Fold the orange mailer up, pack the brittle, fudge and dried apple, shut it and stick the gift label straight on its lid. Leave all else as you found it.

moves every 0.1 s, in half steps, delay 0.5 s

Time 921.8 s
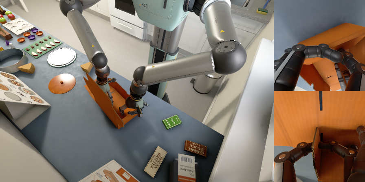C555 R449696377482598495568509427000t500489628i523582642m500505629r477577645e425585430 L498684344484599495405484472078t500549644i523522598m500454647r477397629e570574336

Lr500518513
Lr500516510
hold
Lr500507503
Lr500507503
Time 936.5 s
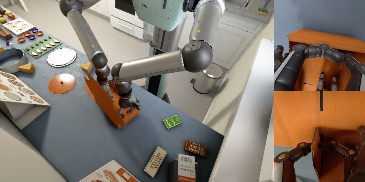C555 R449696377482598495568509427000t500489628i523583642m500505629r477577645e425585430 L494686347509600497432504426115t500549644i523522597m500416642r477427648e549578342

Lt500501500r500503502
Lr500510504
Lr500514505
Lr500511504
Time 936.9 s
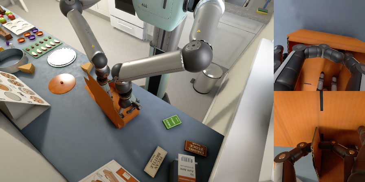C555 R449696377482598495568509427000t500489628i523583642m500505629r477577645e425585430 L494686347509600497432504426115t500548644i523522597m500416642r477420644e549578342

Lr499505502
Lr499501501
Lr498500500
hold
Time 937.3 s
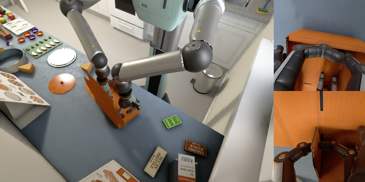C555 R449696377482598495568509427000t500489628i523583642m500505629r477577645e425585430 L494686348509600497432504426115t500549644i523522597m500416642r477425647e549578342

hold
R500524510511502512500
R500522510
R500522510514502512500 L503502500
R500520510515502514500
Ri500496502m500471476
hold
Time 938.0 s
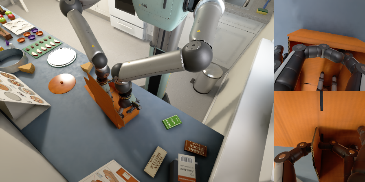C555 R449696377481598495568509427000t500489628i523583642m500505630r477577645e425585429 L494686348509600497432504426115t500549644i523522597m500416642r477427647e549578342

hold
Ri500497502
L503500500500498500500
L506500498499494498500
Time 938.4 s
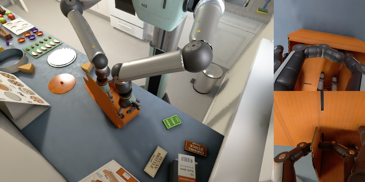C555 R449696377481598497568511428000t500489629i523584641m500505630r477577645e426585428 L494687348509600497432504426116t500549644i523522597m500416642r477427647e549578342

L509502496498490497500
L508502494497490495500
L509502496497490495500
L511502495497490495500i500499501
L511504495498490497500
L511510495t500498500i500498501
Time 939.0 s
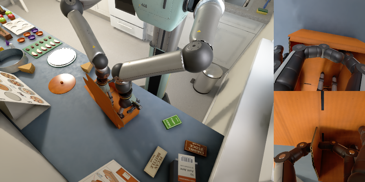C555 R449696377481598497568511428000t500489629i523585641m500505630r477577645e426585428 L495687347510599496434504425116t500550644i523522597m500416642r477427647e549579342

L511514495r500502501
L511518495i500498502
L511524495
L510526493i500501505
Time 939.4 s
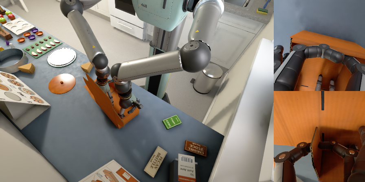C555 R448696377481598497568511428000t500489629i523585641m500505630r477577645e427585428 L496687347513599495439504421117t500551644i523522597m500416642r477427647e548579342

L511528492
L511532492i500500507
L510532490i500499509
Li500497511
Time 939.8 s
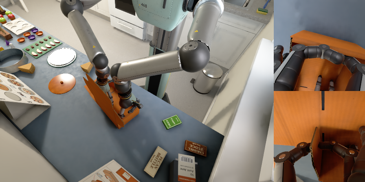C555 R448696377480598497568512428000t500489629i523585641m500505630r477577645e427585428 L496688347513599494439503421117t500551644i523521594m500416642r477426647e548580342

Li500495512
hold
hold
L509520491504498499500
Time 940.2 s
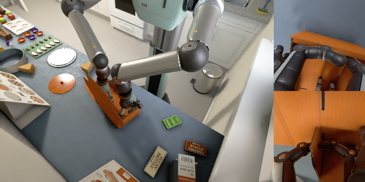C555 R448696377480598497568512428000t500489629i523586641m500505630r477577645e427585428 L496689348513599493440502420117t500551644i523523590m500416642r477426647e547581343

L508514494
L507508495504500499500i500500507
L506504498504502499500i500499508
L504498502506504501500i500499508
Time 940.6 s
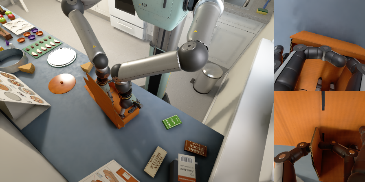C555 R448696378480598497568512428000t500489629i523586641m500505630r477577645e427585428 L496689348513599493440502420117t500550644i523522590m500416642r477426647e547581343

L502492503506508505500i500498510
L500488507507510507500i500497511
L499486508506510505500i500496510
L499490506i500498504
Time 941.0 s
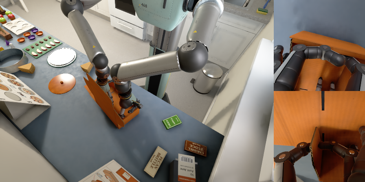C555 R449696377481598497568511428000t500489629i523585641m500505630r477577645e427585428 L496689348514599493438503421116t500549644i523522592m500416642r477427647e547580343

L500496503501502502500i500501496
Li500502493
Li500502494
L500496500
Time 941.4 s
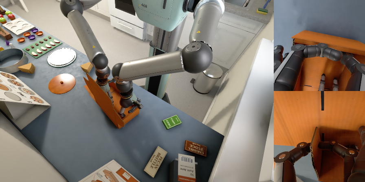C555 R449696377481598497568511428000t500489629i523585641m500505630r477577645e426585428 L496686349510599496433504426116t500549644i523520604m500416642r477428648e550579341

L500476500
L500454500e500468497
L502444499e502456496
Re536520475 L502446499500494500500e500448500
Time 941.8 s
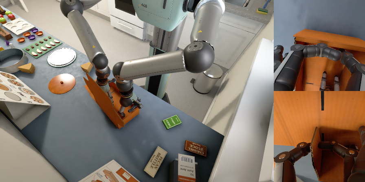C555 R449696377481598497568511428000t500489629i523585641m500505630r477577645e426585428 L496686349509600497432504426116t500549644i523521599m500416642r477428648e551578341

L504464492497460502500e506464498
L507482483492422503500e506474498
L513496481491406504500e512494496
L509494479490404507500e517502496
